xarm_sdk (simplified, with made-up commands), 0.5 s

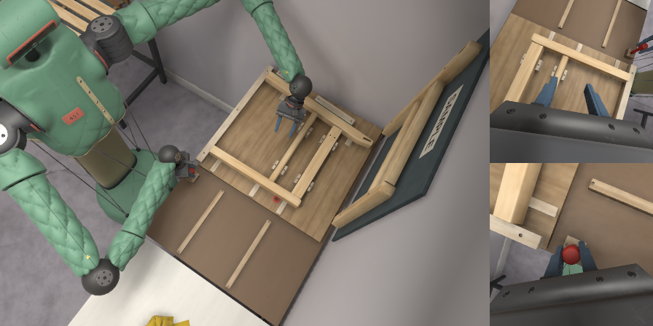R 476 136 84, 27 21 -94, 62 -79 0, 28. L 731 461 277, 12 -53 -84, -98 -21 0, 52. Base. Camera 930 -182 1525, -18 32 -93, 81 58 4
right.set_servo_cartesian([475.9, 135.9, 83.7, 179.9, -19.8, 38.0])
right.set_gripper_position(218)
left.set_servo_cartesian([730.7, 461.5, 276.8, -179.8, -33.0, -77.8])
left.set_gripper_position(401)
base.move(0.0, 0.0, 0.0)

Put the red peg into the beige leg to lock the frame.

right.set_servo_cartesian([477.3, 135.8, 130.4, 180.0, -19.9, 38.0])
right.set_gripper_position(0)
left.set_servo_cartesian([730.7, 461.4, 276.9, -179.8, -33.0, -77.8])
base.move(0.1, 0.0, 0.0)
